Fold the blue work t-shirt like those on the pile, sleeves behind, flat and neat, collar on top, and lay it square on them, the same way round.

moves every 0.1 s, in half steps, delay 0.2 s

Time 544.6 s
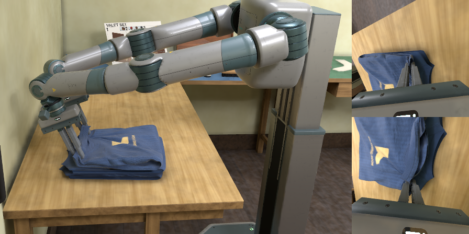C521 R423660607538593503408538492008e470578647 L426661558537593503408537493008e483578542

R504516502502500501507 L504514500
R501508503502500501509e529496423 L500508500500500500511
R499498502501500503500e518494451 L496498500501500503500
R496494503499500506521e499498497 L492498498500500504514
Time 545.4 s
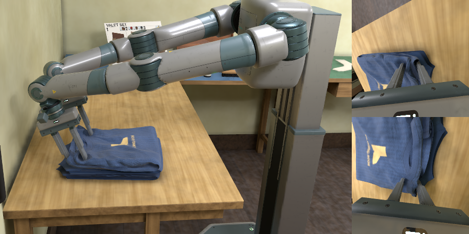C521 R420662607535594503407535493054e472578640 L424662558535593503407536493054e483579547

R484496501498500519500 L481496498498500519500e507488452
R484498501498500519514 L483498499500500520514e505492456
R482498501498500519500 L480498500500500520500e505492465
R482496501498500519500 L482498501500500520500
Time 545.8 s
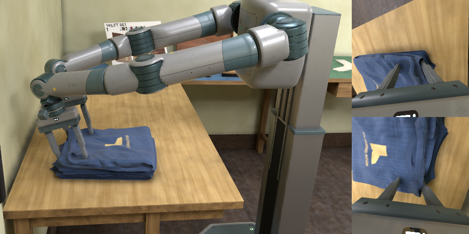C521 R417662607526596503404526492084e468578651 L420662558527596502404527493085e484578538

R487488500498500519500 L487488499498500519500
R496476500498500519500 L494474499498500519500
R500462500496500518500 L500460500500500520500
R504450502496500518500 L502450501500500520500
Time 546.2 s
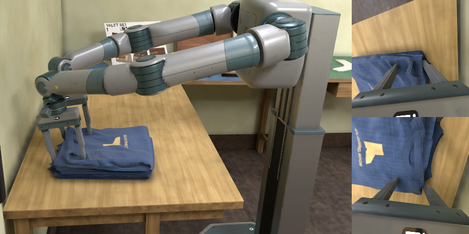C521 R413662607516599502402516492086e467577659 L417662557516599501402516492087e485576530

R504444502496500518500 L504444502501500518500
R504444502499500517500e491464542 L504444502501500518500
R504452502499500513500 L504452502500500513500
R504462502500500509500 L504462502499500511500
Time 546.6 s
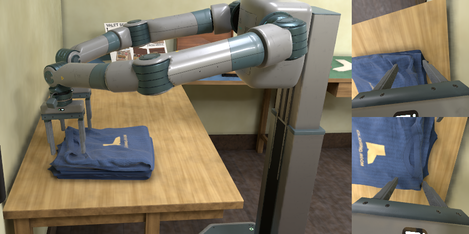C521 R413654607506600500400506492086e465574670 L417654557506600500400506493087e488572519

R504478500
R502488501 L502488501
R501496503499502502500
hold
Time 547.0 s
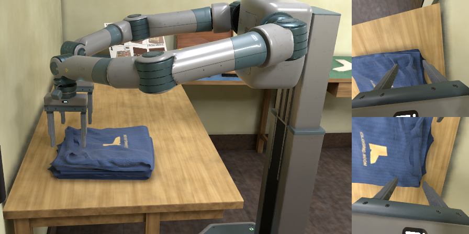C521 R414649607500600500400500492086e464569675 L417649557500600500400500492087e490569514

R504498502
hold
hold
hold
